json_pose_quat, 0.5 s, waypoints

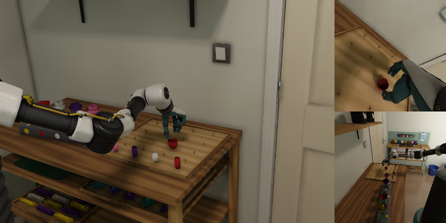R 442 -694 80, 0 0 -100, 80 -60 0, 50, tips 15 14 124, 23 79 125, 6 79 125, -10 40 66, -21 39 60. Base. Camera -880 -610 693, 93 -5 -37, -7 -100 -5
{"arm": {"position": [0.442, -0.694, 0.080], "rotation": [0.001, 0.894, 0.449, -0.003], "gripper": 0.050, "thumb": [0.015, 0.014, 0.124], "index": [0.023, 0.079, 0.125], "middle": [0.006, 0.079, 0.125], "ring": [-0.010, 0.040, 0.066], "little": [-0.021, 0.039, 0.060]}, "base": [0.000, 0.000, 0.000]}

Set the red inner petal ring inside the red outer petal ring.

{"arm": {"position": [0.443, -0.694, 0.047], "rotation": [0.002, 0.894, 0.448, -0.004], "gripper": 0.051, "middle": [0.006, 0.080, 0.125]}}
